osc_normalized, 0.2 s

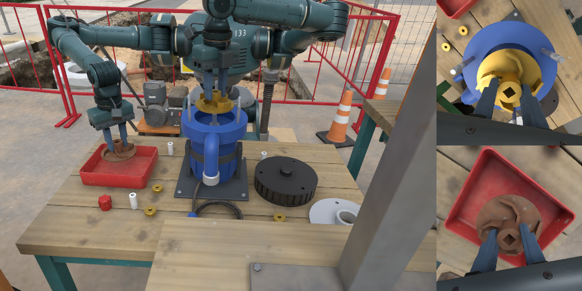R 431 -289 823, -1 0 -100, 72 -69 0, 31. L 435 -5 994, -1 -1 -100, -65 76 -1, 32. Base. Camera 1110 24 1260, -85 -2 -53, -4 100 3

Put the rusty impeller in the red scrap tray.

[0.000, 0.000, 0.000, 0.000, 0.000, 0.000, 1.00, -0.001, -0.001, -0.030, 0.000, 0.000, 0.000, 1.00, 0.000, 0.000, 0.000]
